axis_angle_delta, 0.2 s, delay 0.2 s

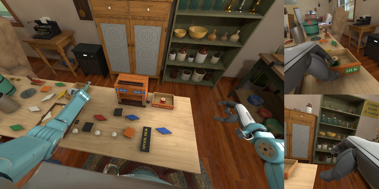R 453 -309 202, 51 43 -74, 85 -35 38, 41, tips 15 8 124, 15 85 125, 6 43 74. L 577 537 55, 62 15 -77, 5 -99 -16, 15, tips 15 -25 125, 15 -67 126, 7 -43 74. Base. Camera 122 12 651, 64 10 -76, 15 -99 0

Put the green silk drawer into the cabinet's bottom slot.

right position: 0.0 0.0 0.0; gripper: 4.1; thumb: 0.0 0.0 0.0; index: 0.0 0.1 0.0; middle: 0.0 0.0 0.0
left position: 1.3 0.3 -1.5; rotation: 0.57 0.82 0.06 0.2; gripper: 0.3; thumb: 0.0 -0.8 0.0; index: 0.1 1.1 0.0; middle: 0.0 0.0 0.0
